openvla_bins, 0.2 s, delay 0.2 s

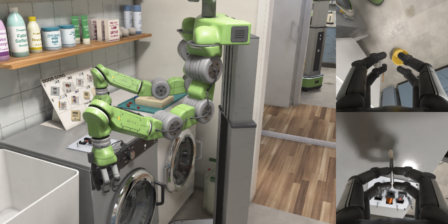R -331 48 1794, 1 94 35, 99 5 -15, 2, tips 18 -9 130, 18 9 130, -18 9 130, -18 -9 130. L -204 249 1153, 5 96 28, 61 19 -77, 24, tips 18 20 147, 18 -20 146, -18 -20 146, -18 20 146. Base. Camera 1573, 0 -94 -34

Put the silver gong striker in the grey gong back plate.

117 144 95 128 140 132 0 128 128 128 128 128 128 128 128 128 128 128 128 128 128 128 128 128 128 47 128 128 128 128 128 128 128 128 128 128 128 128 128 128 128
